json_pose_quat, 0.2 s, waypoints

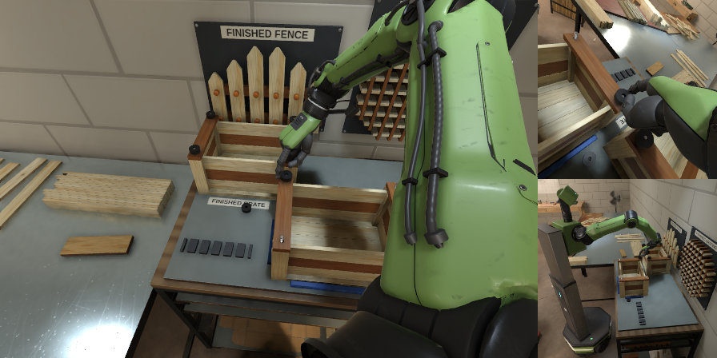R 478 -399 1044, -9 -9 -99, 22 97 -11, 0, tips 33 78 94, 31 114 119, 5 40 64, -10 38 59. Base. Head -35 47. Camera 115 -47 1517, 56 -39 -73, -58 -82 0
{"arm": {"position": [0.478, -0.399, 1.044], "rotation": [0.037, -0.111, -0.992, 0.052], "gripper": 0.000, "thumb": [0.033, 0.078, 0.094], "index": [0.031, 0.114, 0.119], "middle": [0.005, 0.040, 0.064], "ring": [-0.010, 0.038, 0.059]}, "base": [0.000, 0.000, 0.000], "head": [-0.614, 0.819]}

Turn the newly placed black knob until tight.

{"arm": {"position": [0.478, -0.415, 1.043], "rotation": [0.038, -0.120, -0.991, 0.051], "thumb": [0.033, 0.078, 0.095], "index": [0.029, 0.112, 0.121]}}
